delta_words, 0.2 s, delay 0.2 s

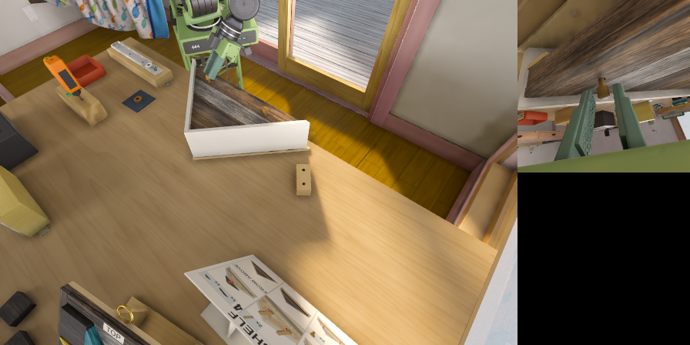R -192 573 771, -54 79 -29, 48 0 -88, 24. Base. Camera 703, -4 83 56, 100 5 0

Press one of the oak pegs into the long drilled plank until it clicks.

R right 1 up 17 near 5 tipnear 8 ccw 5 tipright 8 B500500500
